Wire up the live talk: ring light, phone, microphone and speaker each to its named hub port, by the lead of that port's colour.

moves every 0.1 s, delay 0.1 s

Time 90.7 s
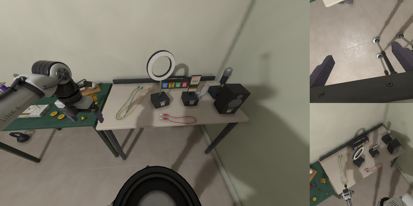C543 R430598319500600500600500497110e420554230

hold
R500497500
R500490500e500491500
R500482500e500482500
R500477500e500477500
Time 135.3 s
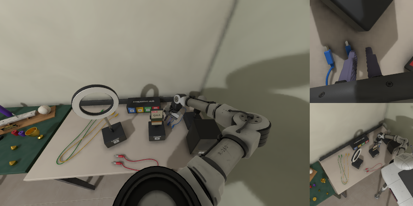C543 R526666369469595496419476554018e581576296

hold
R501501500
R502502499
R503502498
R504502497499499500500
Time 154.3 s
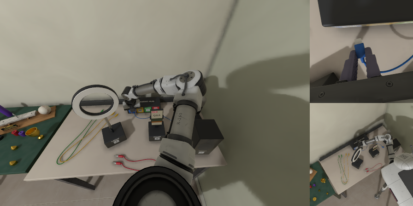C543 R461655380497597524599499514016e535556328

R496506503501509500500
hold
hold
hold
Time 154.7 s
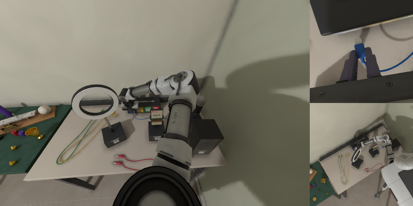C543 R460656381499597525600499506016e532556330

R492513504
R484524508
R487522508
R496512506
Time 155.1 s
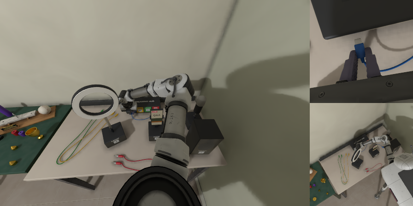C543 R456662383499597524600499506016e529561332

R500504503
hold
hold
hold
hold
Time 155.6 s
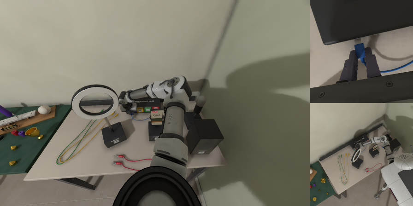C543 R456664384499597525600499507016e527564333

R500499502e498497500
R500499504
R499500506
R499500506
R499500506
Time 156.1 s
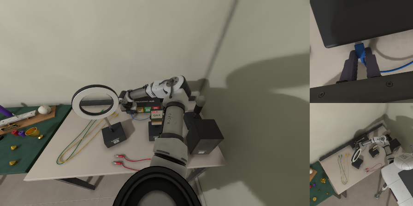C543 R456664386499597525600499506016e526564333

R499500507
R499500508
R499500509
R499500510
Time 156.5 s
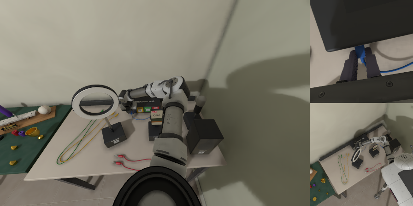C543 R456664387499597524600499506016e526565333

R499500512
hold
hold
R500501505
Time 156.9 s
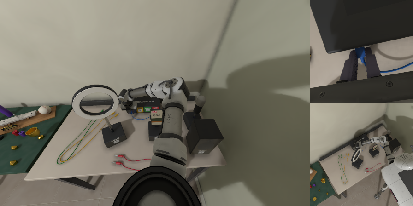C543 R455664388499597522600500506016e526566334

R500501500
R500501498
hold
R500500499
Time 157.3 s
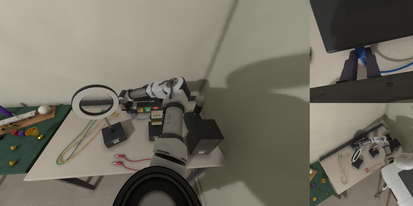C543 R456664387499597525600499506016e526565333

hold
R500500499500500500514
Re499498500
hold
hold
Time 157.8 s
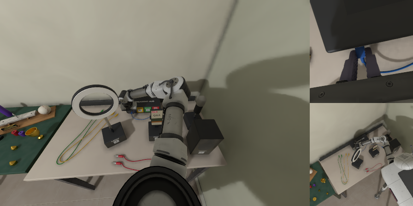C543 R456664387499597525600499507020e526565333

R500499499
R500492499
R501485499500501500500
R507484498500505500500e505487496
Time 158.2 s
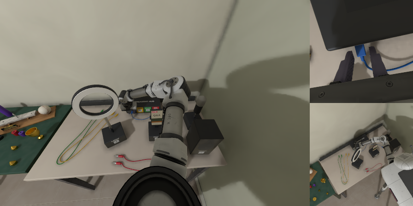C543 R456662387499597525600499506030e527563333

R515487497499510500492e507486495
R524490495499517500500e511488494
R532491493499522499500e518494493
R540493491499526499500e526500491
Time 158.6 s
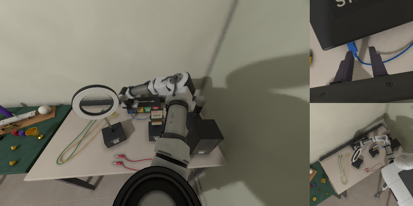C543 R462657385503597524600499492030e530558331

R547496490498530499500e527497489
R550499490498532499500e525494488
R551500490498532500500e524493487
R552502489498532500500e526497486
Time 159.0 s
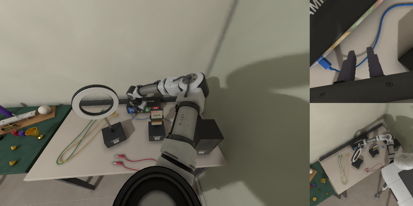C543 R483655381514597517584497446022e544556325

R552502490497532500500e532509485
R552501491497532501500
R552501492498532502500
R551500491498532502500e526498480
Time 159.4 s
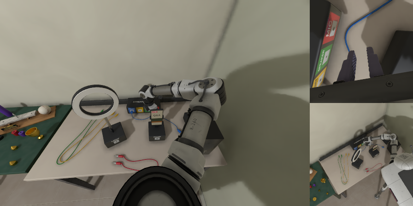C543 R503656377518598507554496416022e554559319

R549500488498532502500e524498480
R545501481499532502500e525497477
R541503474499532502500e525495474
R537505468499532501500e524494472
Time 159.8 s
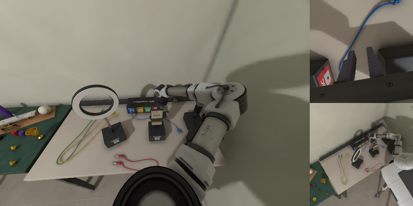C543 R524656372516599496509494401022e566558310

R533507464499532501500e524495470
R530511461499532501500e523496469
R528514462500531500500e520497471
R522514471500526500500e514501479
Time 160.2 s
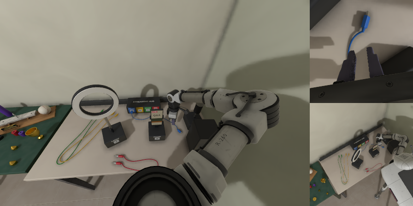C543 R541660355509599488457493410022e578555294

R516512482499519500500e509502487
R508507492499510500500
hold
hold
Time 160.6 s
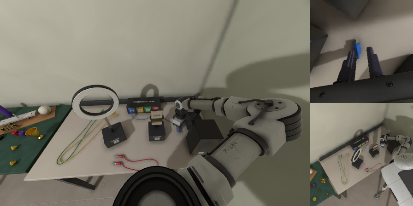C543 R547664348506599486437492423022e580556291

hold
R501501501499499502478
R502502501499498504500
R503503501498498504500
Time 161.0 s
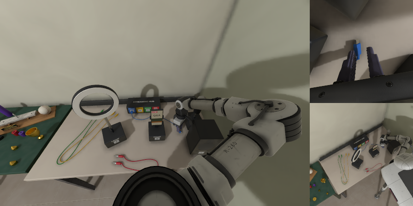C543 R547664349504599485438490422022e581557291

R503503502498499504500
R502503502498499504500
R502503502498499504500
R501506501
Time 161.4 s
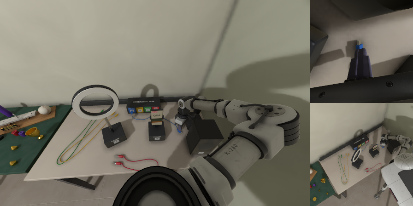C543 R548666349498598482440485421000e582560290

R501509501501500500500
R502508502506500495500
R504506503511500492500
R503507502508500494500
